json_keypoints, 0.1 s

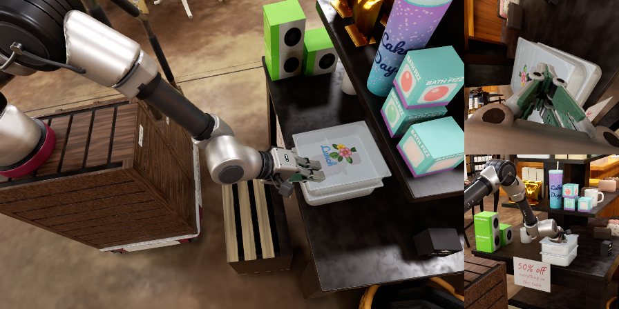R 460 715 158, -3 83 -55, 1 -55 -84, 0. Camera 755 559 794, -52 -6 -85, 12 98 -14
{"arm": {"points": [463.5, 614.4, 224.1, 460.2, 720.1, 166.5, 460.4, 709.1, 149.8]}}

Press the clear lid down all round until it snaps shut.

{"arm": {"points": [433.4, 614.0, 236.3, 430.0, 719.6, 178.5, 430.2, 708.5, 161.6]}}
